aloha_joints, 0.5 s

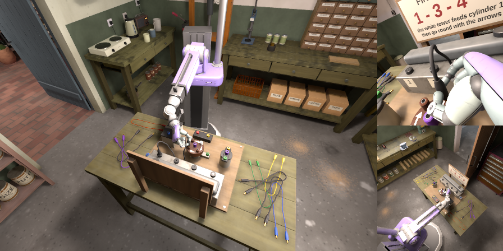R joints 13 75 52 72 -42 -18, 713 21 985, 27 82 -51, 95 -30 3, 0, tips 19 35 103, 19 61 104, 7 33 70, -8 28 64, -17 31 56. Torso joints 706. Base. Camera 1309 93 1762, -69 -9 -72, -10 99 -2
[0.229, 1.314, 0.052, 1.255, -0.738, -0.311, 0.00, 0.019, 0.035, 0.103, 0.019, 0.061, 0.104, 0.007, 0.033, 0.070, -0.008, 0.028, 0.064, -0.017, 0.031, 0.056, 0.706, 0.000, 0.000, 0.000]

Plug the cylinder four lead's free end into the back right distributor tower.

[0.228, 1.308, 0.053, 1.258, -0.736, -0.317, 0.00, 0.018, 0.046, 0.097, 0.021, 0.049, 0.098, 0.007, 0.032, 0.070, -0.008, 0.028, 0.063, -0.016, 0.031, 0.058, 0.705, 0.000, 0.000, 0.000]
